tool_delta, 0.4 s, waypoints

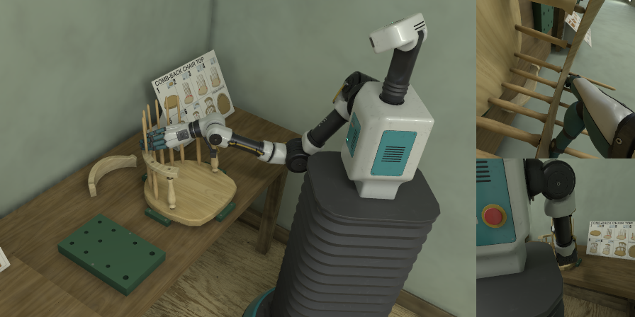R -162 1069 1489, -71 48 51, -60 -6 -79, 96, tips -1 -32 109, 12 129 108, 1 127 112, -12 126 109, -30 122 87. Base. Camera 1244, 7 60 80, 99 -12 0

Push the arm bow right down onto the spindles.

R517497509502503498500t516500502i509497504m503498501r500500500l500500500 B500500500
